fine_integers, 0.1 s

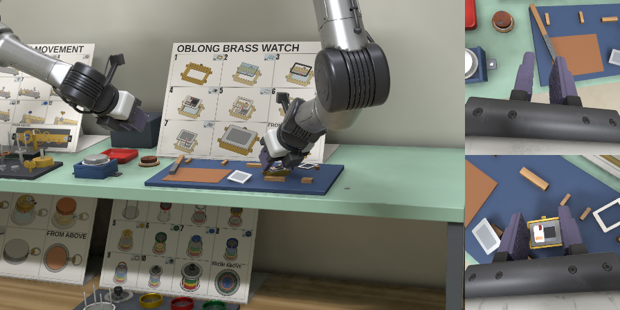R 271 -98 894, 56 54 -63, 70 -71 0, 38. L 180 184 993, 79 -21 -58, -26 -97 -1, 22. Base. Camera -1285 -562 1331, 91 33 -25, 33 -94 -5
27053,-9802,89417,-23839,-9753,-11378,3840,18021,18427,99259,26664,-3571,13848,2187,0,0,0

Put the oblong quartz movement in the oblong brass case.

27045,-9801,89432,-23837,-9755,-11383,5340,18017,18402,99259,26666,-3573,13848,2188,-4,-8,3
